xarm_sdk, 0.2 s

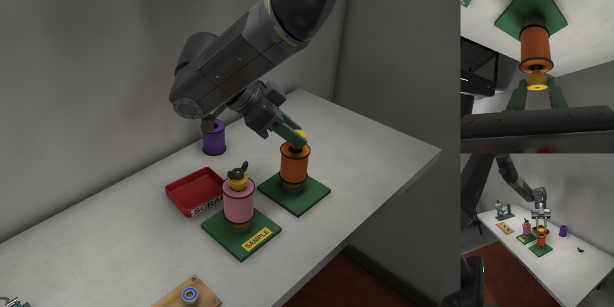R 503 167 141, -19 -70 -69, 97 -26 0, 33. Base. Camera -10 478 552, 75 -26 -61, -35 -94 -3
arm.set_servo_cartesian([503.0, 167.0, 140.8, -179.8, 46.2, 75.1])
arm.set_gripper_position(253)
base.move(0.0, 0.0, 0.0)

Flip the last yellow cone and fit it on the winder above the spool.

arm.set_servo_cartesian([503.0, 167.7, 129.2, -179.8, 46.1, 75.1])
arm.set_gripper_position(176)
